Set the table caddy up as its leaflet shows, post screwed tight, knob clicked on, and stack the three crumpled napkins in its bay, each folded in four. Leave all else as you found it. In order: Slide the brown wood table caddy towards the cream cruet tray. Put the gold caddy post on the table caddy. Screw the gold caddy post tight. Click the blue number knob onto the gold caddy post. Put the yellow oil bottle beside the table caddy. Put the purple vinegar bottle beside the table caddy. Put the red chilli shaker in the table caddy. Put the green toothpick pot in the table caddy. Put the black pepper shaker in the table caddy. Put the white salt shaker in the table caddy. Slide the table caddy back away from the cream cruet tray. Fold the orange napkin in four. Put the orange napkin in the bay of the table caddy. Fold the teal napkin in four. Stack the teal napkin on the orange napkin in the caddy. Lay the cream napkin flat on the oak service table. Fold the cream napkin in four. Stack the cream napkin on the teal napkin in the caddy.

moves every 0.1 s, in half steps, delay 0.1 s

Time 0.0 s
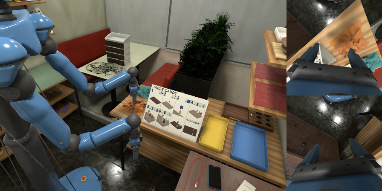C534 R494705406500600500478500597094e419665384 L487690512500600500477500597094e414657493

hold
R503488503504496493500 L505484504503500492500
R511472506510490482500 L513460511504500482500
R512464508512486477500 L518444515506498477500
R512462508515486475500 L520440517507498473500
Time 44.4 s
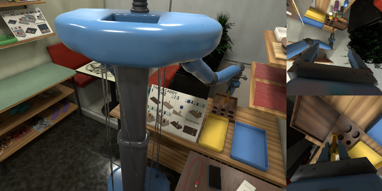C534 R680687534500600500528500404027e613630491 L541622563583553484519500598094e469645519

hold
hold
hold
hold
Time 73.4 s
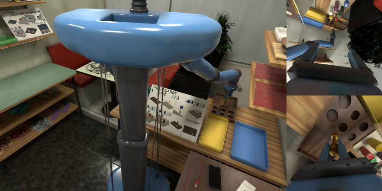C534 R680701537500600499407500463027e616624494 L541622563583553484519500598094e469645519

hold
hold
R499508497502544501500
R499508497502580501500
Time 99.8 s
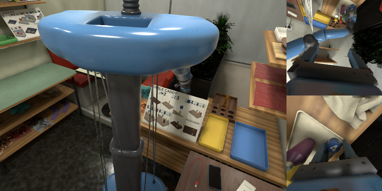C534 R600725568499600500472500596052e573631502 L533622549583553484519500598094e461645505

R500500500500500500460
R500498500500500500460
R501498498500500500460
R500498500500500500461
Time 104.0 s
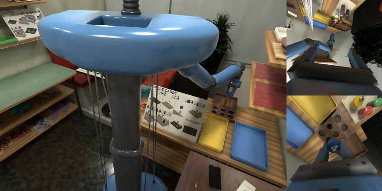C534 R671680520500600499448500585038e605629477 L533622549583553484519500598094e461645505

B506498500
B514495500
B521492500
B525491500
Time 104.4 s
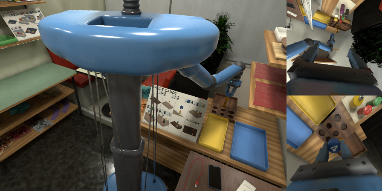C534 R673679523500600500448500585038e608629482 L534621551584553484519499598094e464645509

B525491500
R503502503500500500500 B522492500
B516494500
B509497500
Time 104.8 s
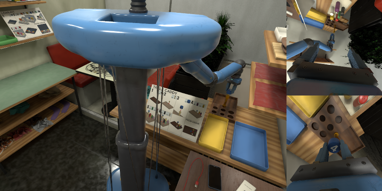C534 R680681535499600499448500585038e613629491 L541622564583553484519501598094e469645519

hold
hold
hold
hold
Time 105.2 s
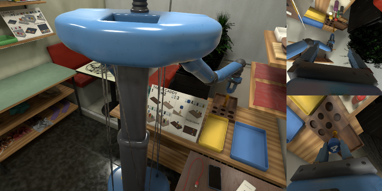C534 R680680535500600500448500585038e613629491 L541621564583553484519500598094e469645519

R503504505
hold
hold
hold
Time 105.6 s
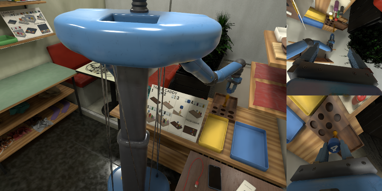C534 R680681535500600500448500585038e613629491 L541622564583553484519500598094e469645519

hold
hold
hold
hold
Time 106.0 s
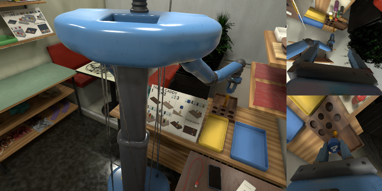C534 R680680535500600500448500585038e613629492 L541621563583553484519500598094e469645519

hold
hold
hold
R501502503
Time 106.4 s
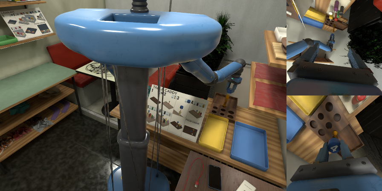C534 R680680535500600500448500585038e613629491 L541622564583553484519500598094e469645519

R504506508
R504510508
R504512508
R503514505
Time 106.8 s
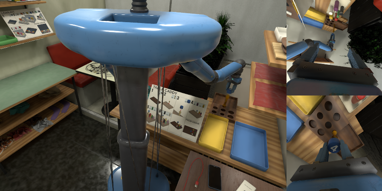C534 R680682536500600500448500585038e614628492 L541621564583553484519500598094e469645519

R500514500
R499508497
hold
hold
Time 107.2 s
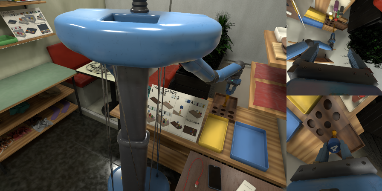C534 R681685537500600500448500585038e614627493 L541622564583553484519500598094e469645519

hold
R499504502
R501508503
R502508501
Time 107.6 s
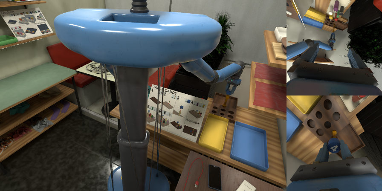C534 R680685537500600500448500585038e614627493 L541622564583553484519500598094e469645519

R501508498
R499510497
R498510499
hold
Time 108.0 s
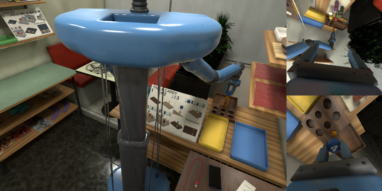C534 R681687537500600500448500585038e614627493 L541622564583553484519500598094e469645519

R500502500
R500500500
hold
hold
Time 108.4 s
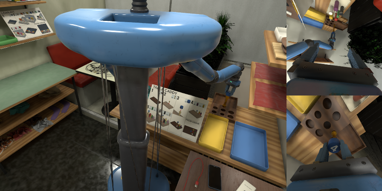C534 R681688537500600500448500585038e614627493 L541622564583553484519500598094e469645519

R500500500
R500502500
R500504500
R500504500
hold
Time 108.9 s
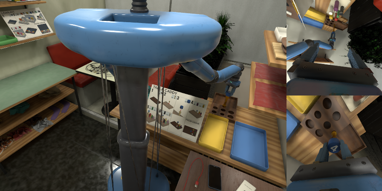C534 R681689537500600500448500585038e614627493 L541622564583553484519500598094e469645519

hold
R500504500
R500506500
R500508500
hold
R500510500
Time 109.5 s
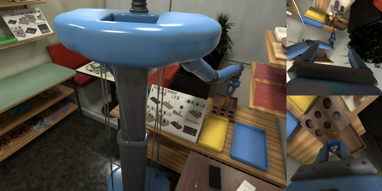C534 R681689537500600500448500585038e615627493 L541621563583553484519500598094e469645519

hold
hold
R500512500
R500514500
hold
R500516500
hold
R500518500
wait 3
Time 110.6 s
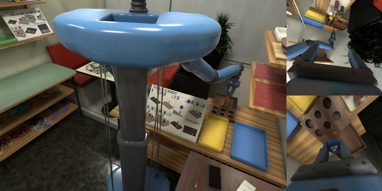C534 R681689537500600500448500585038e615626493 L541621563583553484519500598094e469645519

R500522500
hold
R500524500
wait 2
R500526500
R500528500
R500530500
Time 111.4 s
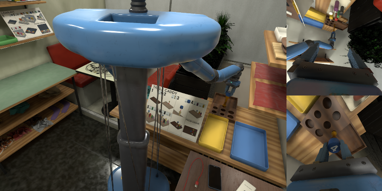C534 R681689537500600500448500585038e615626493 L540621563584553484519500598094e469645519

R500532500
hold
hold
hold
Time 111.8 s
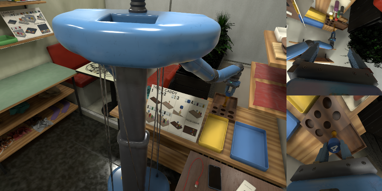C534 R681689537501600500448500585038e615626493 L540621563584553484519500598094e469645519

R500532500
R500534500
R500536500
R500538500
hold
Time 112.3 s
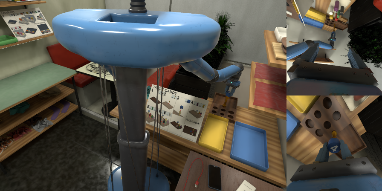C534 R681689537501600500448501585038e615626493 L540621563584553484519500598094e469645519

hold
R500534500
R500530500
R500524500
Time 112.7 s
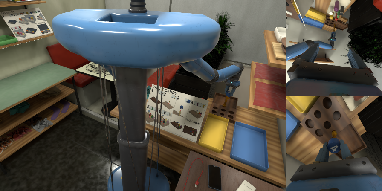C534 R681689537501600500448501585038e615626493 L540621563584553484519500598094e469645519

R499520502
R499514502
R500510500
R500506500
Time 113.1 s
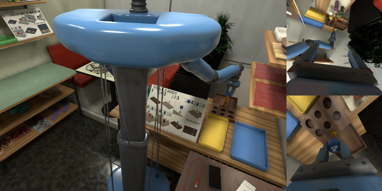C534 R681689537501600500448501585038e614627493 L541621563583553484519500598094e469645519

R500500500
R499496502502500501500
R499492502
R499490502
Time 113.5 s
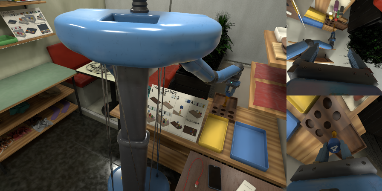C534 R681689537500600500448501585038e614628493 L541622564583553484519500598094e469645519

hold
hold
hold
R500494500502500501514
R499496497
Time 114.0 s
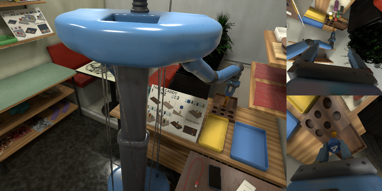C534 R681689537500600500448500586038e614628493 L542622564583553484519500598094e469645519

R499496497
hold
hold
R498504499
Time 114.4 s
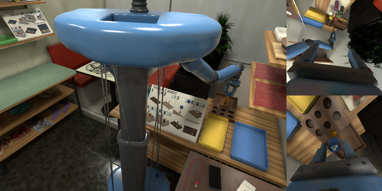C534 R681688537500600500448500586052e614627493 L541621564583553484519500598094e469645519

hold
hold
hold
hold
R498480499
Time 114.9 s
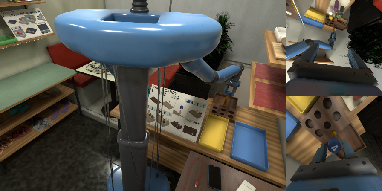C534 R681689537500600500448500586052e614628492 L541622564583553484519500598094e469645519

R500462500
R500456500
R501460498
R501476498
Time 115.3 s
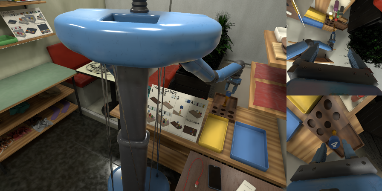C534 R681682537500600500448500586052e614628492 L541622564583553484519500598094e469645519

R500492500
hold
hold
hold
hold
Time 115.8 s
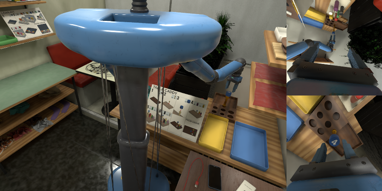C534 R681679537500600500448500586052e614627493 L541622564583553484519500598094e469645519

hold
hold
R500500500
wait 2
B499500500
B491503500
B478508500
B468512500
B468512500
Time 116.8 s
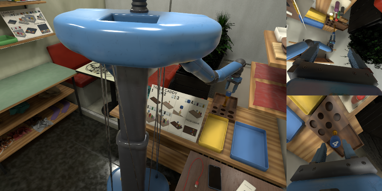C534 R679681535500600500448500586052e612627489 L540623562583553484519501598094e467645515

B479508500
hold
hold
hold
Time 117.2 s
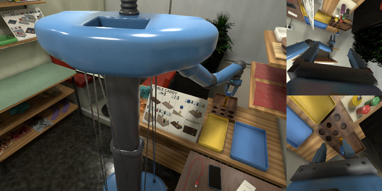C534 R672677521501600502448499586052e607627479 L532620547584552485519499598094e462645506

hold
hold
hold
hold
